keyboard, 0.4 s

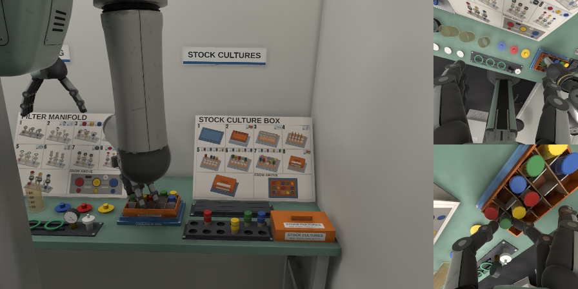R -253 455 886, 0 100 -1, 70 -1 -71, 24, tips 0 -22 145, 23 90 139, 0 20 147, -23 92 138. L -463 195 901, 0 100 0, 98 0 19, 126, tips 0 76 145, 23 -74 147, 0 -74 147, -23 -74 147. Base. Camera 529, 0 32 95, 100 -1 0

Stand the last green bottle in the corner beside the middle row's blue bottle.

R> d35 r19 s8 index 0 10 -8 ring 0 7 -6
